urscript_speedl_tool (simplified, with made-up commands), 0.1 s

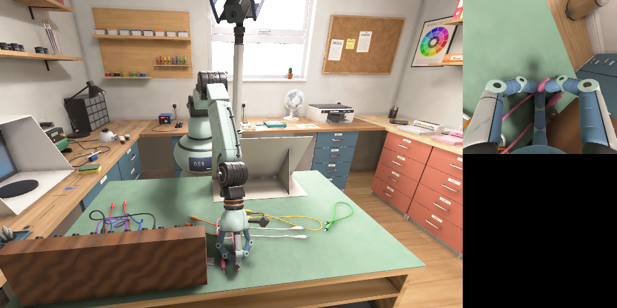R 20 513 441, 6 89 -45, -80 -23 -55, 11, tips 0 -12 133, 14 9 133, -11 6 134. Base. Camera 1339, 0 38 93, 100 -1 0

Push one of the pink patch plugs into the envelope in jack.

speedl(in_tool([0.000, 0.000, 0.000, 0.00, 0.00, 0.00]), a=5)
rq_move(239)
set_thumb([0.000, 0.000, 0.000])
set_index([0.000, 0.000, 0.000])
set_middle([0.000, 0.000, 0.000])
set_base([0.000, 0.000, 0.00])
